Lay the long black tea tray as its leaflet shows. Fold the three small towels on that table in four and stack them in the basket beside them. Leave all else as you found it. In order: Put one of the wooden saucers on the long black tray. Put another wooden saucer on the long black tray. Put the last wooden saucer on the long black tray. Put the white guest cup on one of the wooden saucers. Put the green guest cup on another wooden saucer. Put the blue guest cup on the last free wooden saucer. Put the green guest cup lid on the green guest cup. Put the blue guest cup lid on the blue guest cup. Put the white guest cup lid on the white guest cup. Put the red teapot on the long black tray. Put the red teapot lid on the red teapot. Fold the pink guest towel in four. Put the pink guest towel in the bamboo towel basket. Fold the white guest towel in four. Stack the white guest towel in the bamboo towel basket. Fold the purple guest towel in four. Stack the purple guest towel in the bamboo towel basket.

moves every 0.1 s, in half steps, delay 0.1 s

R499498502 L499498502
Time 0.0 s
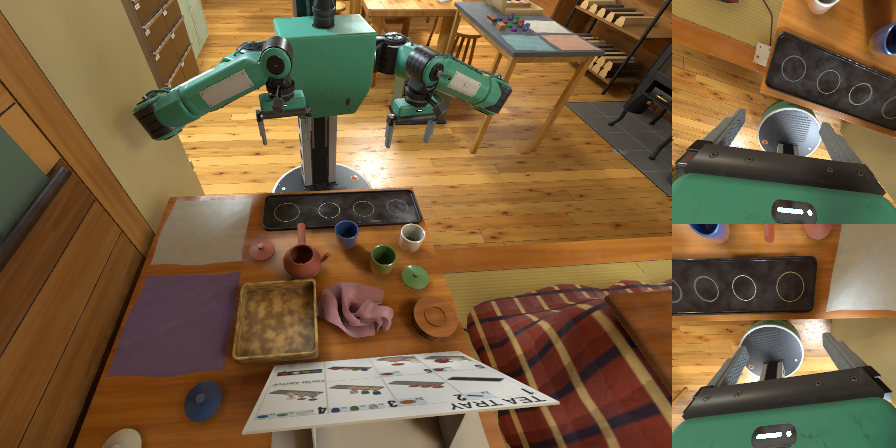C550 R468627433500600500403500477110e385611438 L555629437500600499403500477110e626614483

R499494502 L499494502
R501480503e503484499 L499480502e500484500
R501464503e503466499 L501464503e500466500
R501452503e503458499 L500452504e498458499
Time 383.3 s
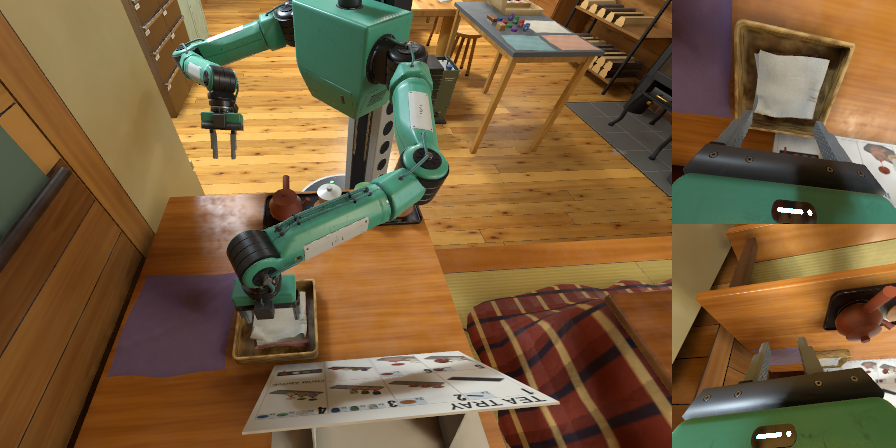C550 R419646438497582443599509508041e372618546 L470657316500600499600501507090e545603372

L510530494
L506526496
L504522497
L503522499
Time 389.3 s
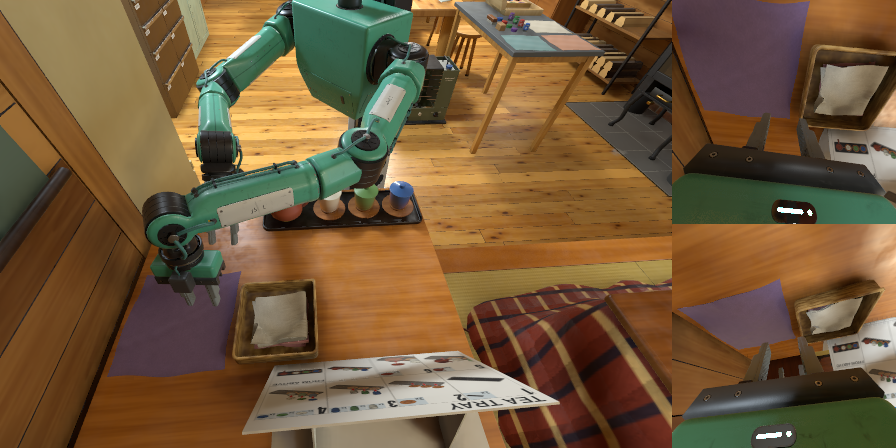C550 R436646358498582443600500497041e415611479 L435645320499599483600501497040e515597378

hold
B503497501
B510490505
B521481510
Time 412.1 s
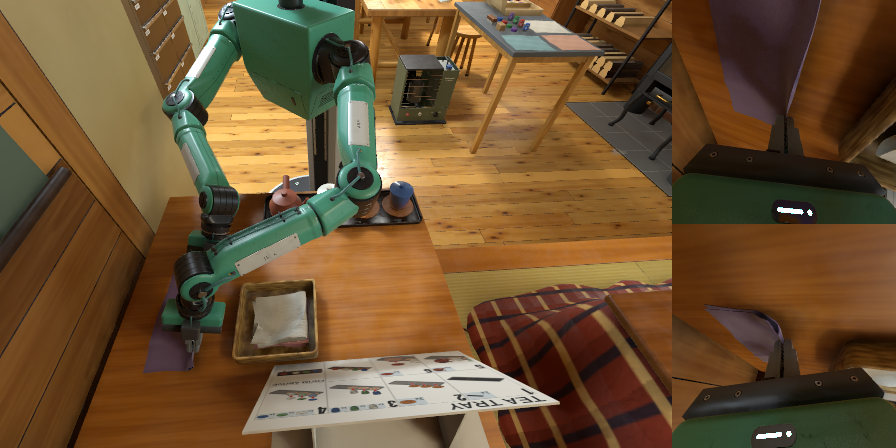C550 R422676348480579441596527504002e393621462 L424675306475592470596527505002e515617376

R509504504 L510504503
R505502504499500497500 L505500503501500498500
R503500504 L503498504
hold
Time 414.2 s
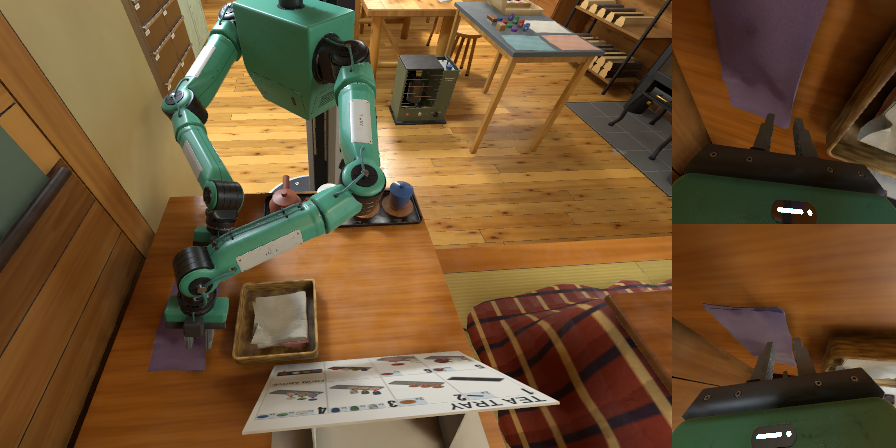C550 R426672350483580443597523504028e390618463 L427669308482594472598521507028e514612375

R496474522506506496500 L491472513507484495500
R494480526509510495504 L492482512511474496500
R494484526512514495500 L492486512512470499500
R493486528514518494500 L491486513512472499500
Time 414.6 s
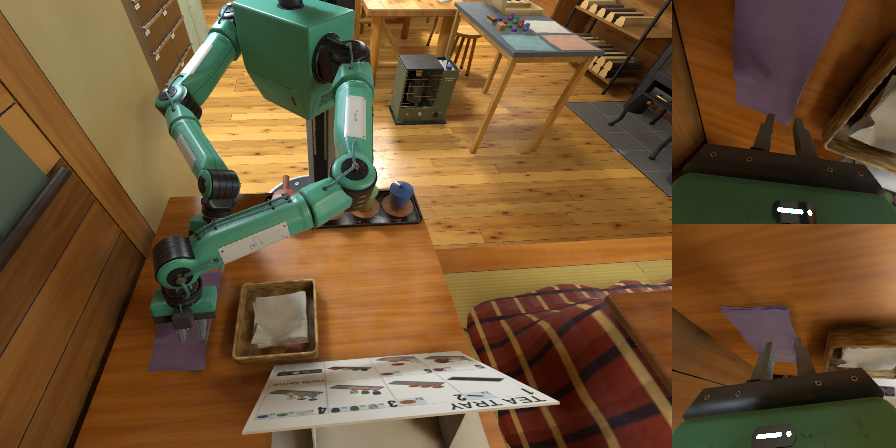C550 R425667355483584449598520500032e387616463 L425664310490597476596516523028e508610374

R494486530514518494500 L493486514510472498500
R493486532513518495504 L491484513510470498500
R490488533515518496500 L488484514512470499500
R492488534516520495500 L488484514512470499500
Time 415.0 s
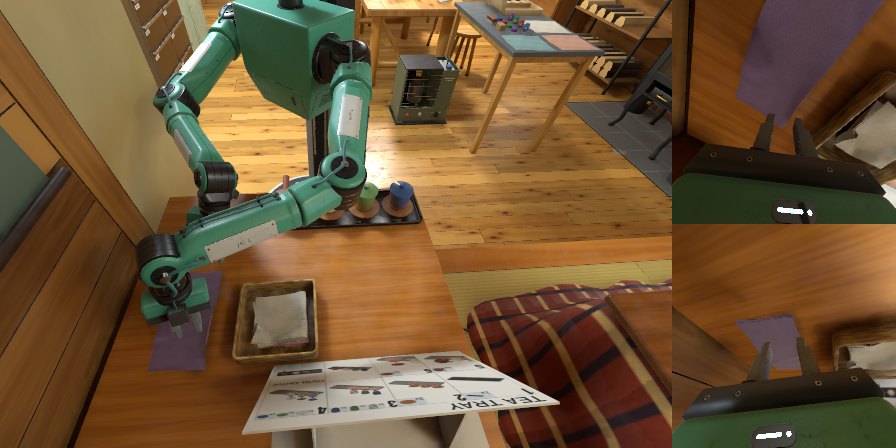C550 R423664361480590460598516488036e387614463 L423662312494598483589513545028e502609375

R491488536516520495500 L490486515510472498500
R491486536514518494504 L490488515510472498500
R491488531513516495500e504502500 L489488517510470498500
R493490528513514497500 L489488517512470499500
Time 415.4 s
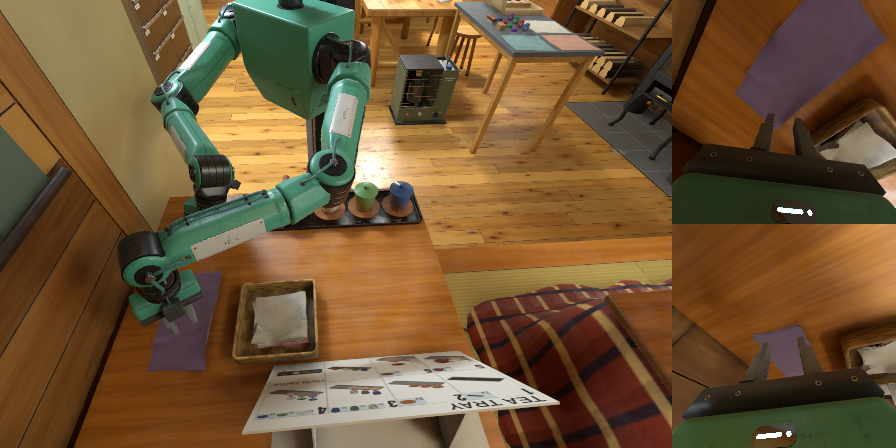C550 R421662367480594474596514476040e386614463 L421659315498600491577507564028e496608375

R497492521508512497500 L492490516512472499500
R498494513505508498500 L492492516510472498500
R498496508 L489492517507470499500
L489492517504470500504
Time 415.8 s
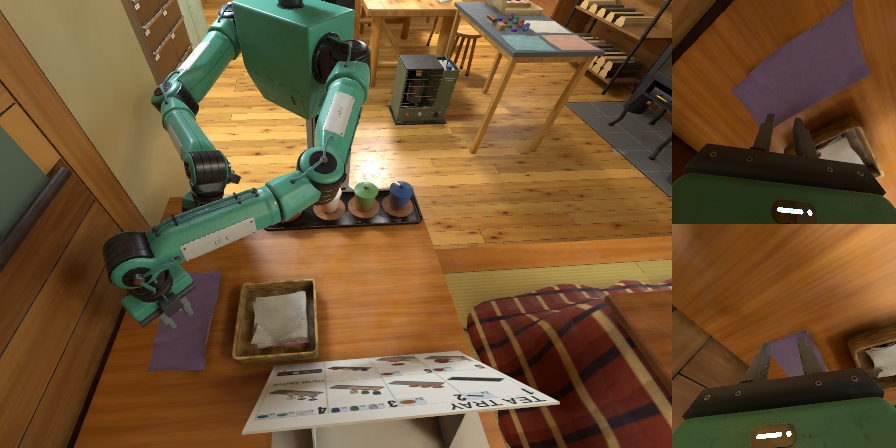C550 R420661371479596481594514470040e387614462 L419658318500600499560501580028e491607376

L490494515502470501500
L492496516500470500500
L492500516498468499500
L492502516498468499504
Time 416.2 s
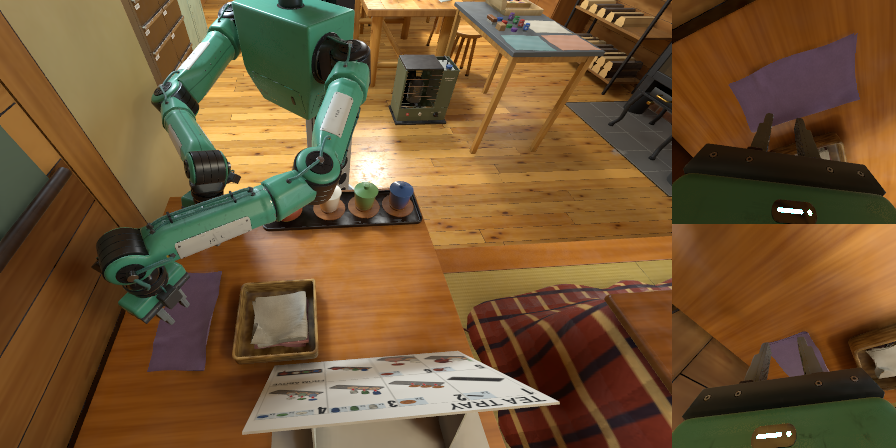C550 R420661371479596481594514470040e387614462 L416657321500600500540500592032e491608377

L492502516500470500500
L494502517500470500500e493502501
L495502515500468500500e493500501
L495502515500468500504
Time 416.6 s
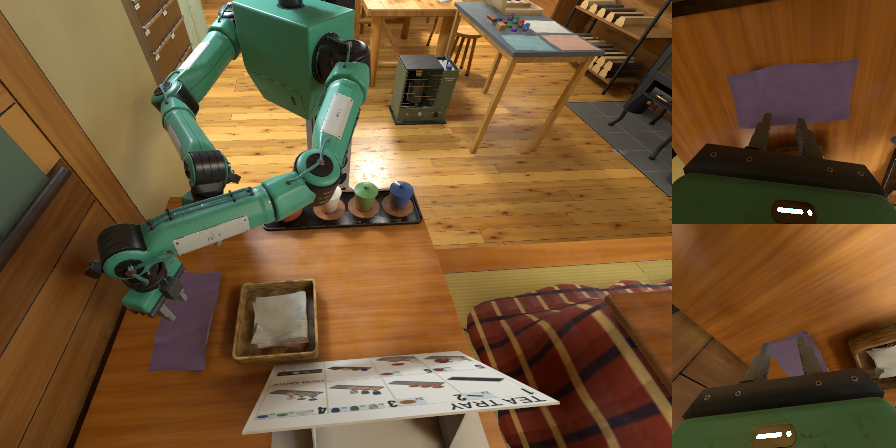C550 R420661371479596481594514470040e387614462 L415659323500600500517500598036e491609377

L495502515500472500500
L496502513500478500500
L496500509500484500500
L496500507500490500500
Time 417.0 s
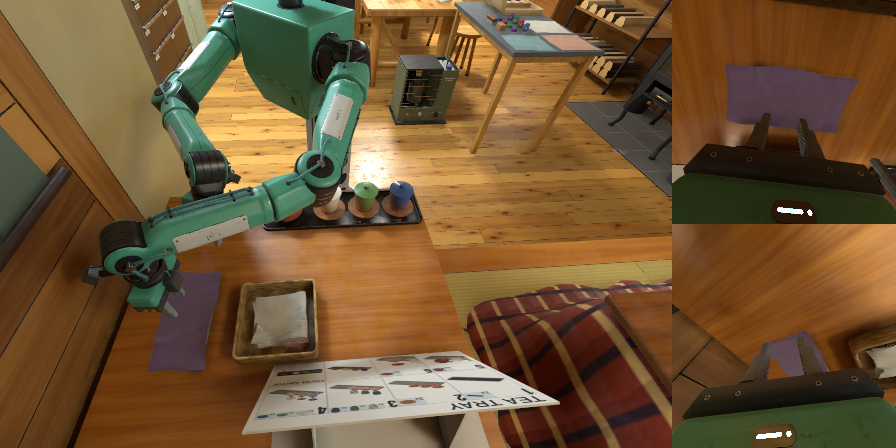C550 R420661371479596481594514470040e387614462 L413660326500600500498500600040e491610377

hold
hold
L501496503500500500500
hold
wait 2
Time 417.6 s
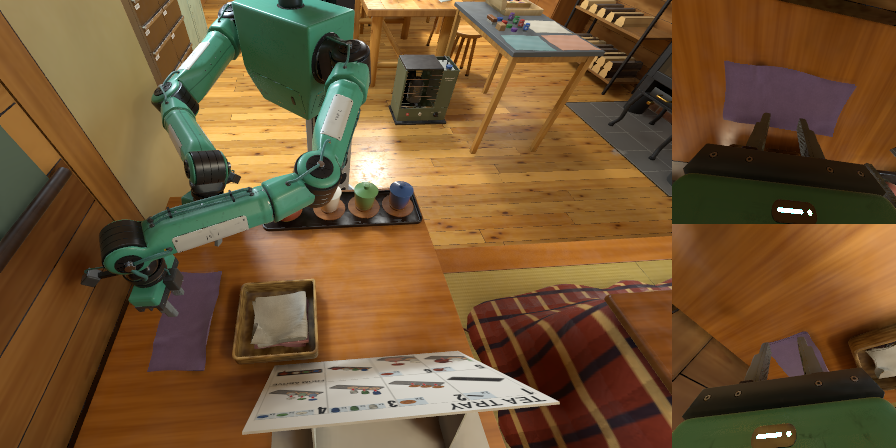C550 R420661371479596481594514470040e387614462 L413660326500600500495500600040e491610377

L501504503
L500510504
L500520504
L498528504
L498534504
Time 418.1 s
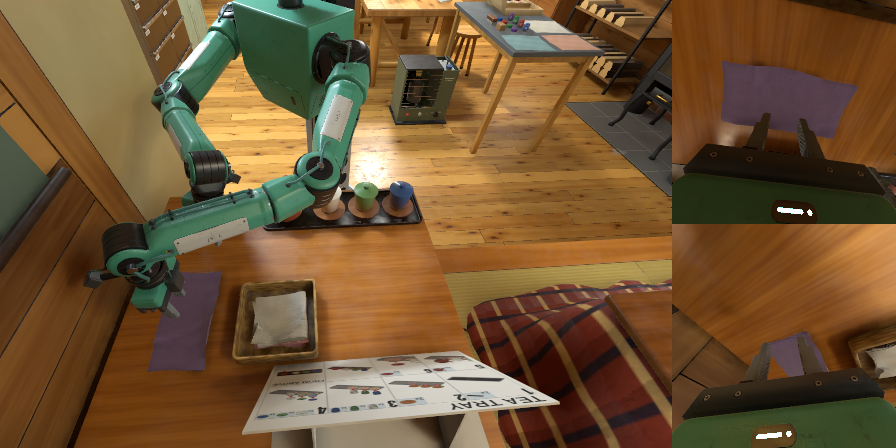C550 R420661371479596481594514470040e387614462 L413663326500600500495500600040e491612378

L498534504
L500534504
L499534506
L500530504
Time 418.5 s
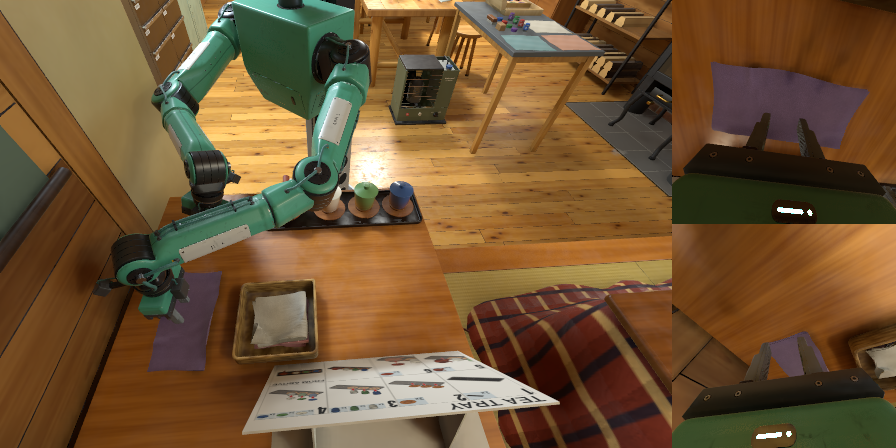C550 R420661371479596481594514470040e387614462 L413672326500600500495500600040e490616379

L500526504
L501518503
L499510502
hold
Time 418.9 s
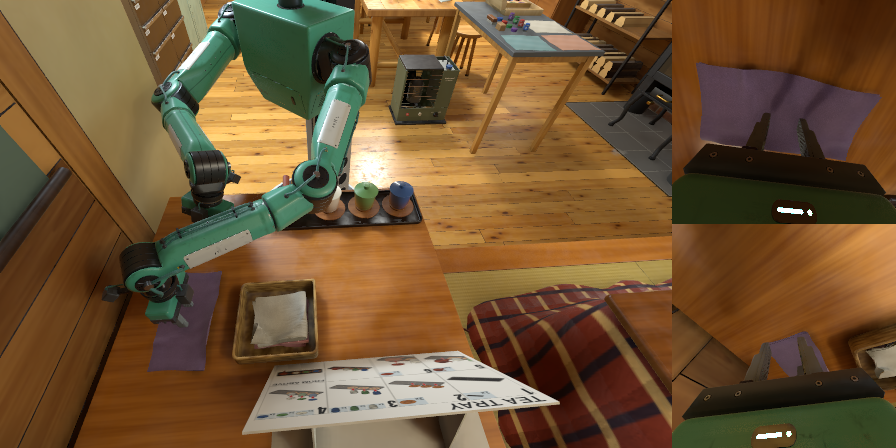C550 R420661371479596481594514470040e387614462 L413677327500600500495500600040e489618380

L500498504
hold
hold
hold
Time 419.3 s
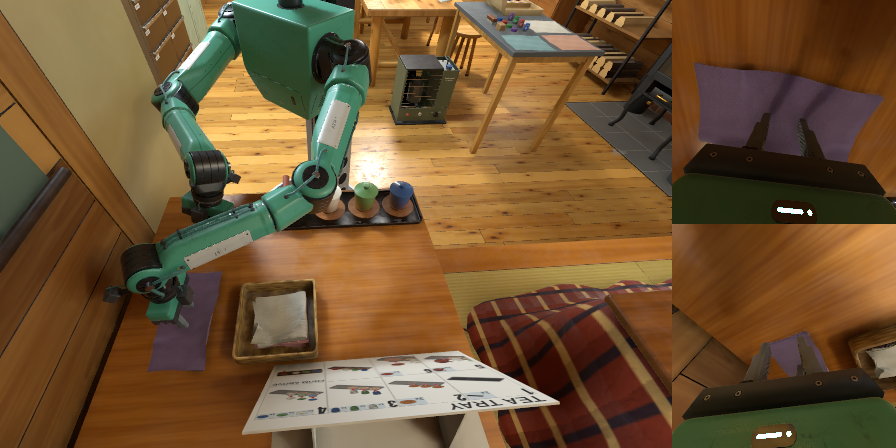C550 R420661371479596481594514470040e387614462 L413678327500600500495500600040e489618380

L501500503
L501502503
L501504503
L498504504
L498504504
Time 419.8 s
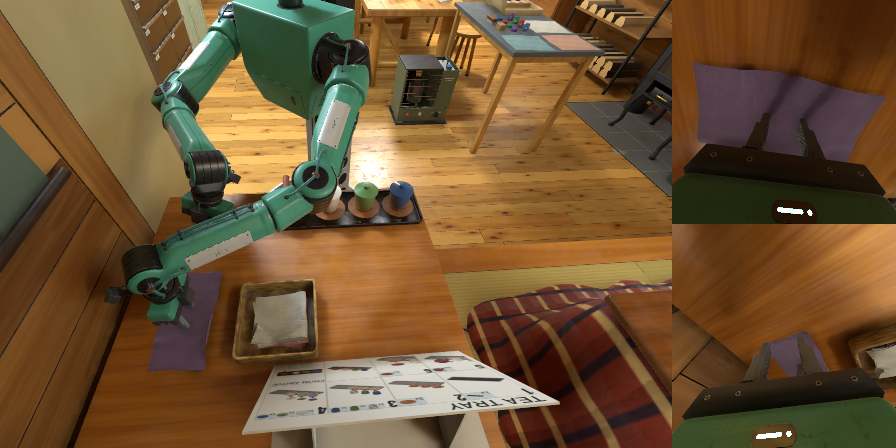C550 R420661371479596481594514470040e387614462 L413679327500600500495500600040e489619380

L501504503
L501506503
L501506503
hold
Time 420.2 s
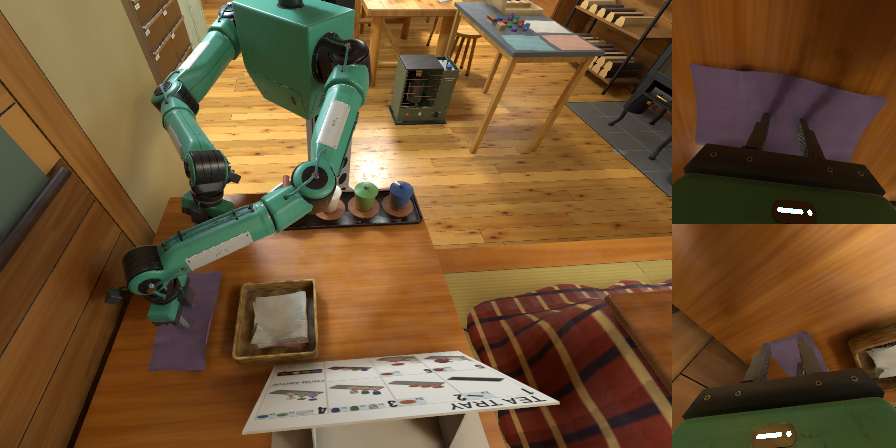C550 R420661371479596481594514470040e387614462 L412679327500600500495500600040e489619380

L501506503500500500492
hold
hold
hold
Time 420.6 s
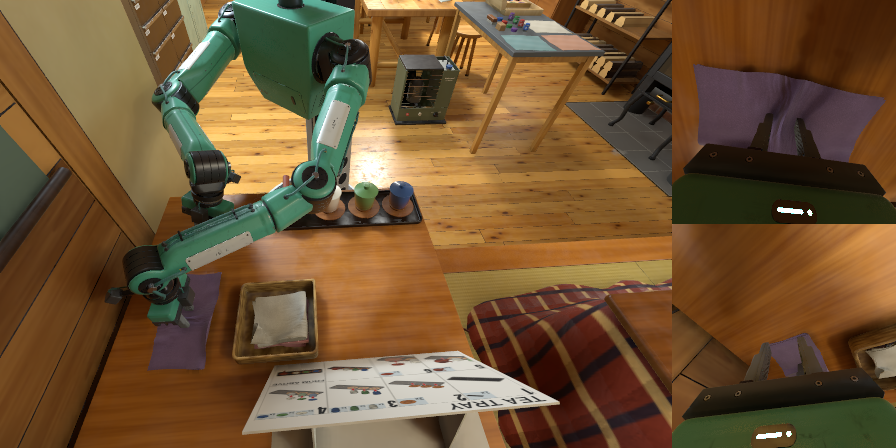C550 R420661371479596481594514470040e387614462 L412679327500600500495500600032e489619380

L503504504500500500492
hold
L503504504501500498490
hold
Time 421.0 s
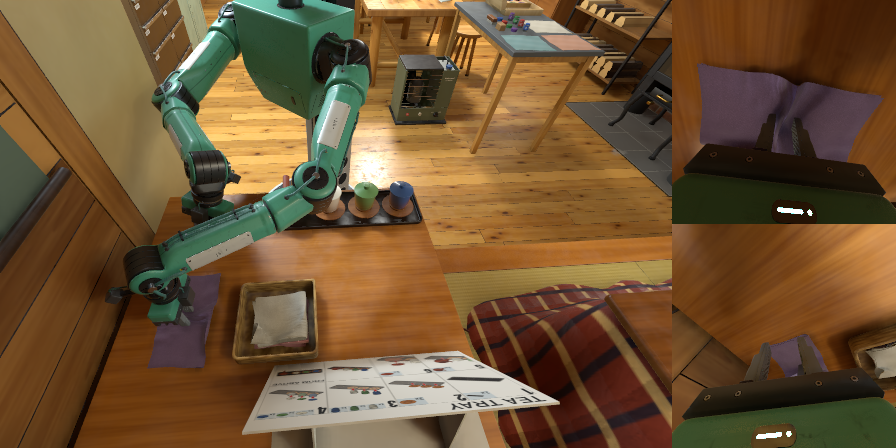C550 R420661371479596481594514470040e387614462 L412679327500600500495500600016e489619380

hold
hold
L501506503500500500494
hold
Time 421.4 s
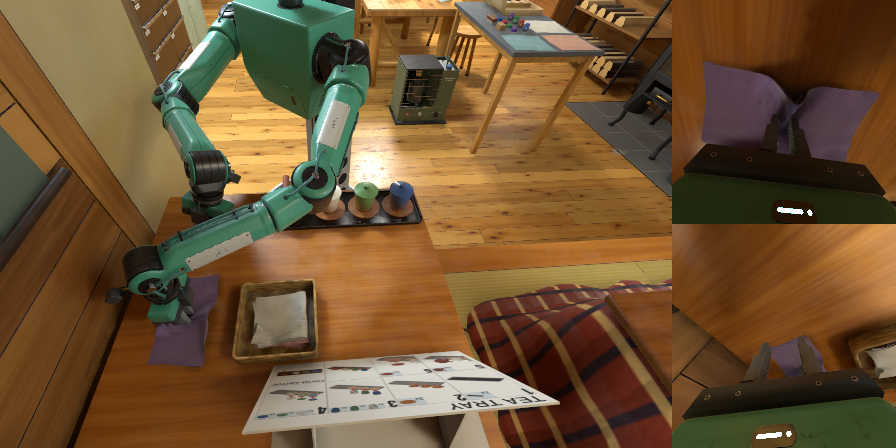C550 R420661371479596481594514470040e387614462 L412679327500600500495500600009e489619380

L502504505500500500495
hold
L501506503
hold
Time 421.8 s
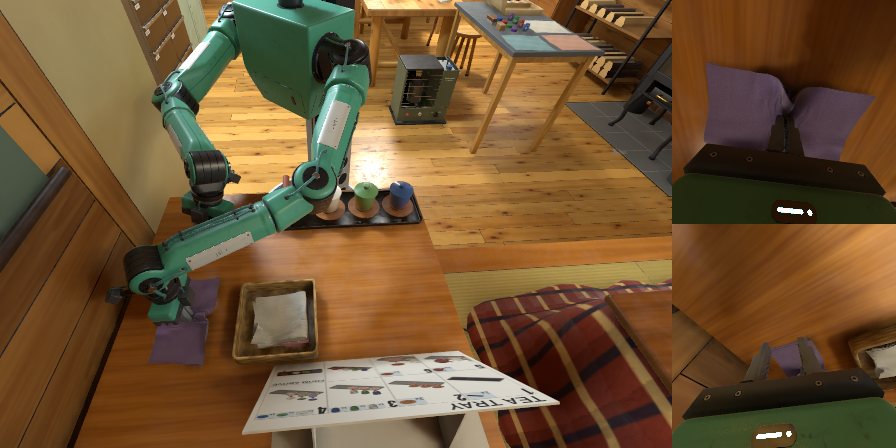C550 R420661371479596481594514470040e387614462 L412679327500600500495500600003e489619380

L501504503
L501504503500500500490
hold
hold
L501494503
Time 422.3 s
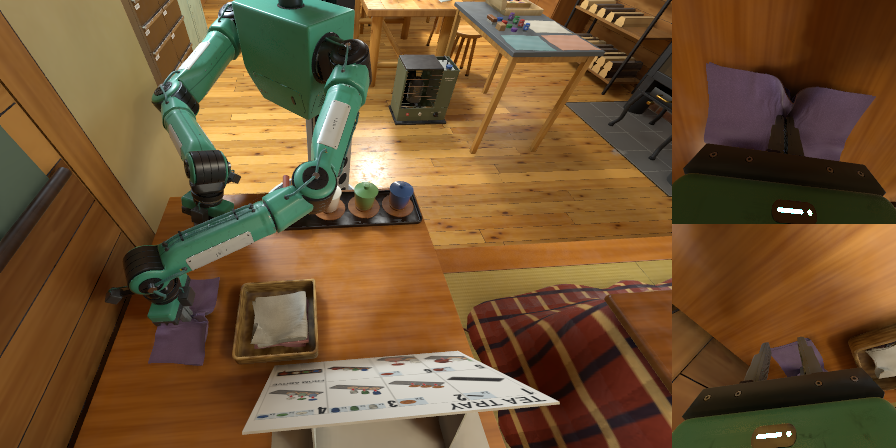C550 R420661371479596481594514470040e387614462 L412679327499600500495500600003e489619380

L501488503501502498500
L501476503500504500500
L501462503500506500500
L504452502500506500500
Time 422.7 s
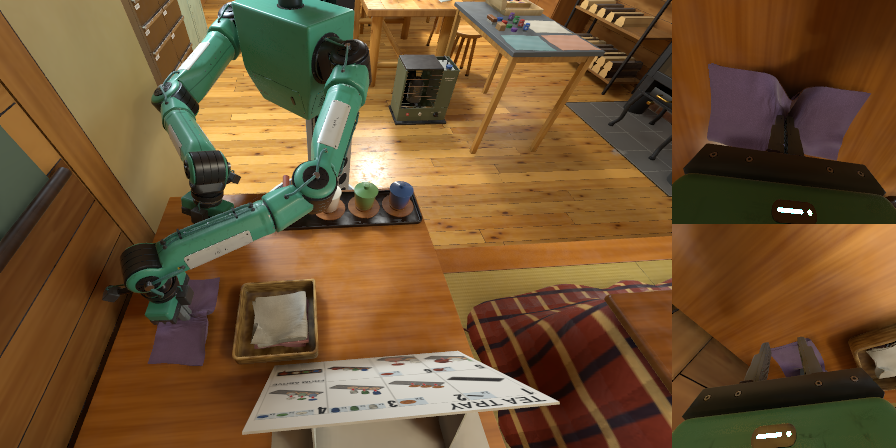C550 R420661371479596481594514470040e387614462 L413675327500600500497500600003e490618379

L502450501500506500500
L502452501500506500500
L502452501500508500500
L504452500501508498500
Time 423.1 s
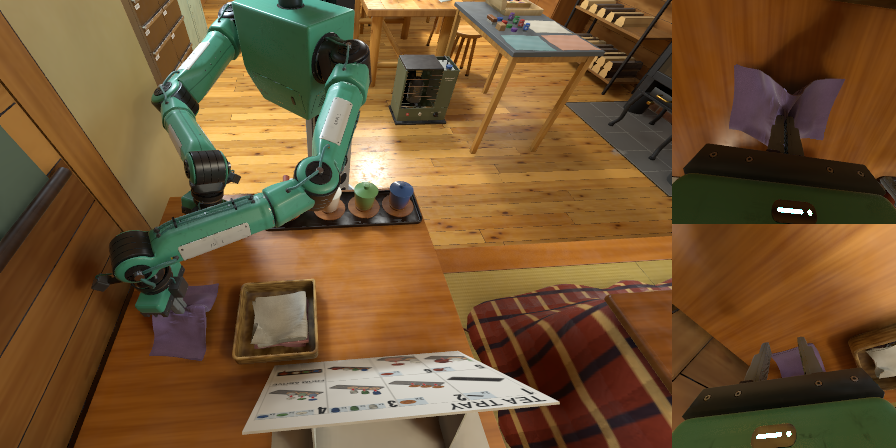C550 R420661371479596481594514470040e387614462 L413665326500600500502500600003e491614378

L506454501501508498500
L509460500500516500500
L510466498500522500500
L511472501500528500500
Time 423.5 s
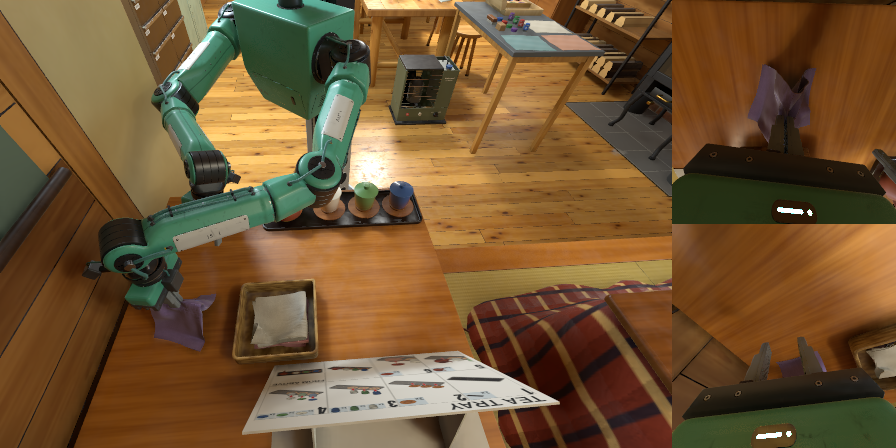C550 R420661371479596481594514470040e387614462 L415657325500600500514499599003e492610377

L511476501500532500500
L512478499500532500500
L512478499500532500500
L513480497500532500500e505486498
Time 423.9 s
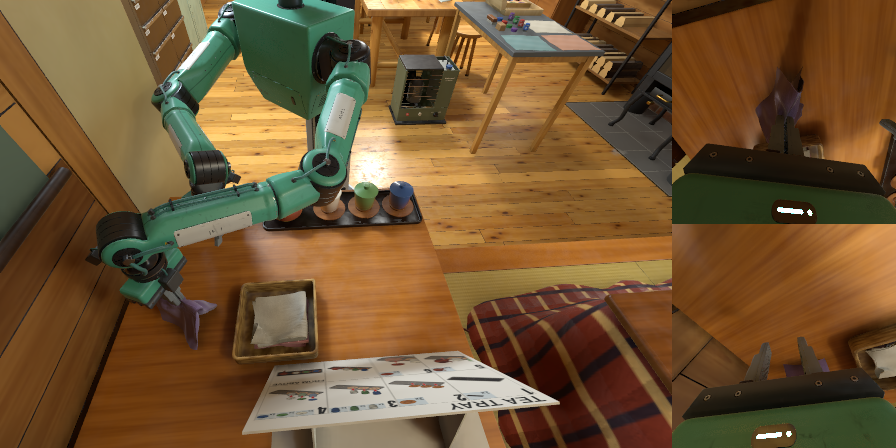C550 R420661371479596481594514470040e387614462 L417652325500600500537499593003e494608376

L514480498500532500500e506484496
L514482498500532500500
L514482498499532502500
L516484499500532500500
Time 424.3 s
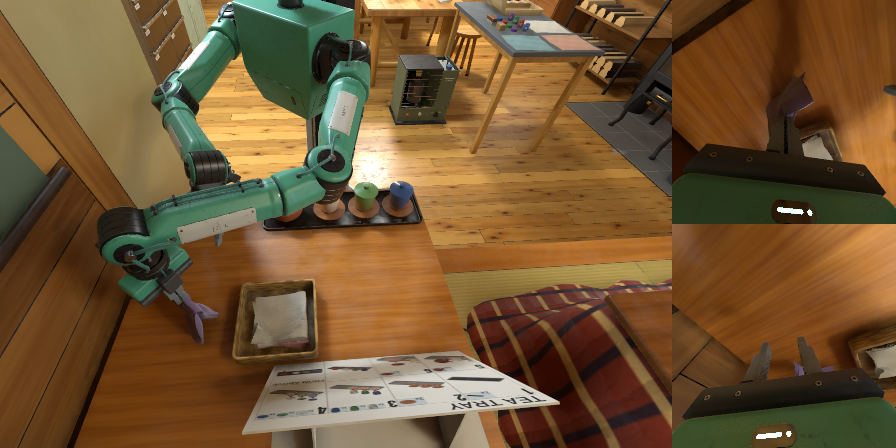C550 R420661371479596481594514470040e387614462 L420649324500600500558500581003e497605375

L516486499500532500500
L516488499499532502500
L516488499498532504500
L516490499498532504500
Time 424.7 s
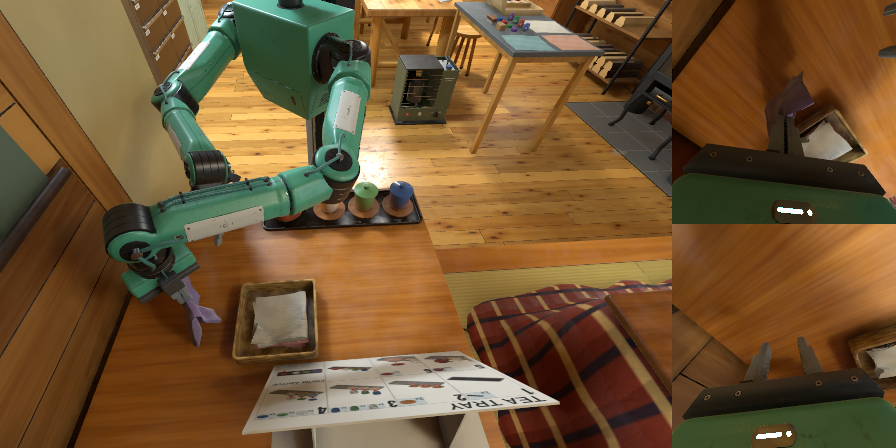C550 R420661371479596481594514470040e387614462 L424646323499600499576501565003e501604374

L515492501498532504500
L517494502498530504500
L518494500498530504500
L518494500498532504500
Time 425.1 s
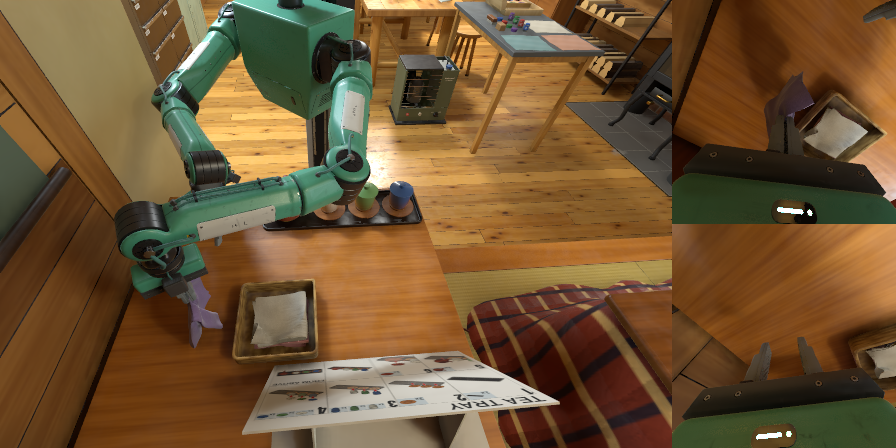C550 R420661371479596481594514470040e387614462 L427645322496600499589504545003e507605374

L518494500498532504500
L518496500498532504500
L517496502500532504500
L517496502500528504500e514498498
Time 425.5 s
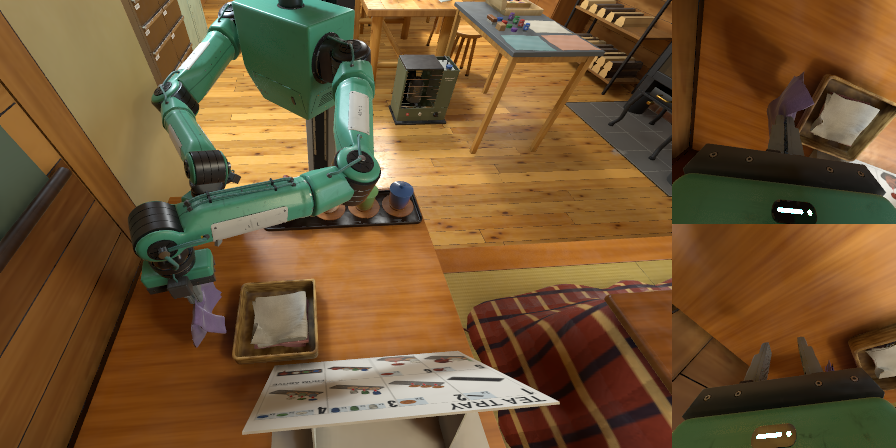C550 R420661371479596481594514470040e387614462 L431645322493600499597507522003e512605373

L515496501498524504500e514494498
L511496501499516502500
L504496502499510502500
L501496503
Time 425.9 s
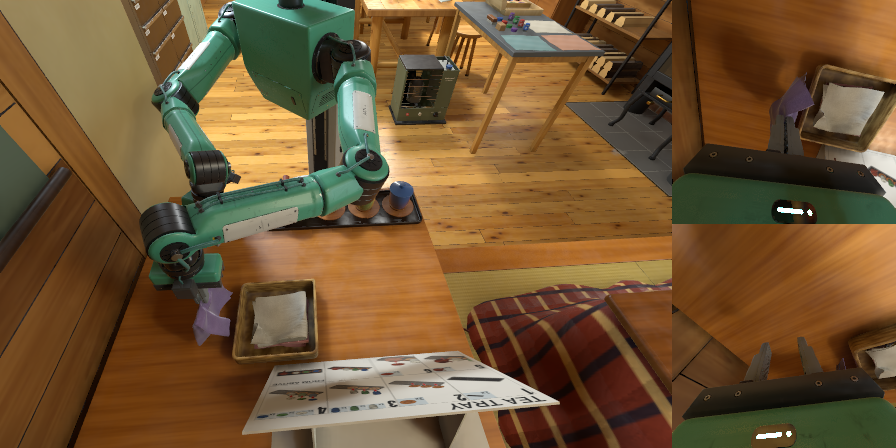C550 R420661371479596481594514470040e387614462 L434645322491600499599509509003e515604373

hold
hold
hold
hold
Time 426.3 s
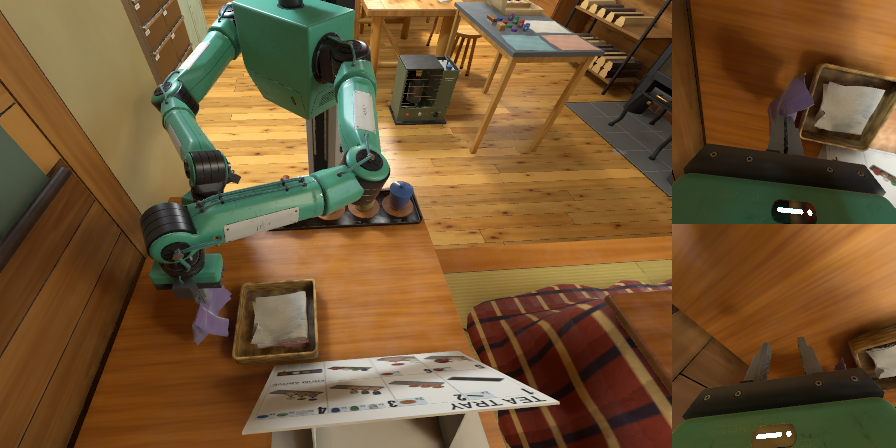C550 R420661371479596481594514470040e387614462 L434645322491600499599509508003e515604373

L501498503500502500500
hold
hold
hold
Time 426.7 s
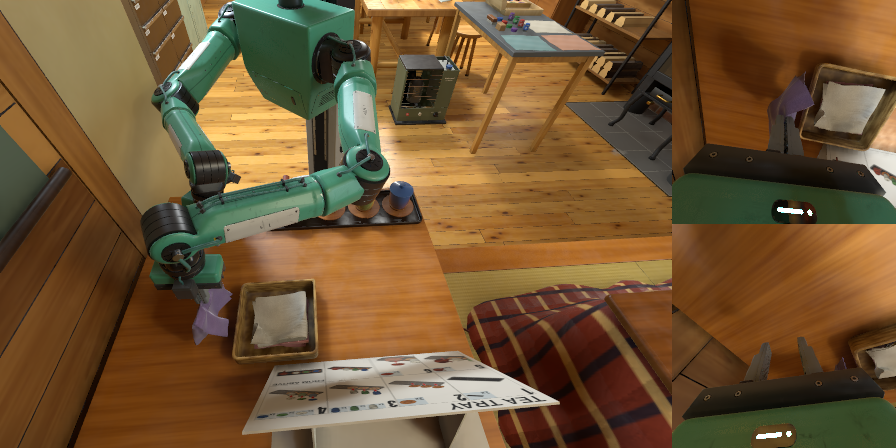C550 R420661371479596481594514470040e387614462 L434645322491600499599509507003e515604373

hold
hold
hold
hold
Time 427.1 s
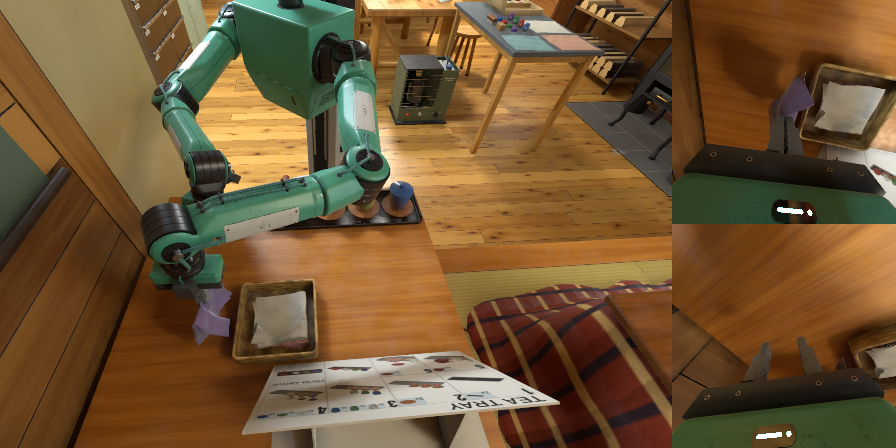C550 R420661371479596481594514470040e387614462 L434645322491600499599509507003e515604373

hold
hold
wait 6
L507496504
L516496503497500501500
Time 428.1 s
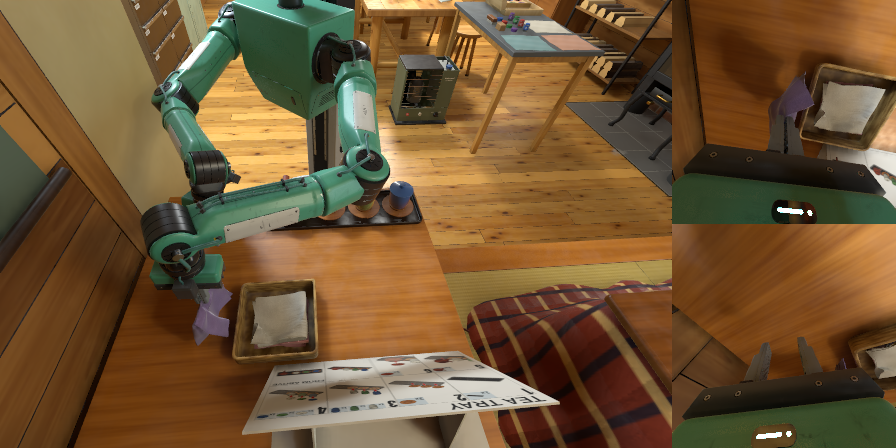C550 R420661371479596481594514470040e387614462 L434645322491600499599509507003e516604373

L530496503496500503500
L543496503496500505500
L550496502495500506500
L552494503493500505500
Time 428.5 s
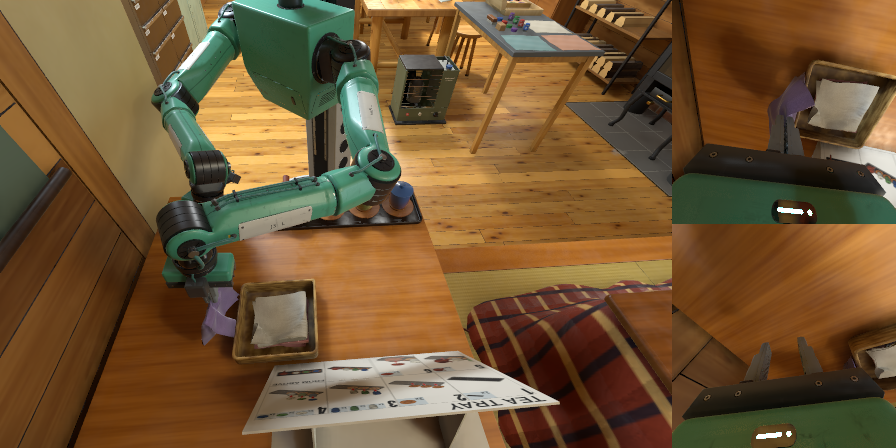C550 R420661371479596481594514470040e387614462 L441645322489599496599512507003e526605374

L552496503494500504500
L550498502495500506500
L546502502495500506500
L540506504496500507500
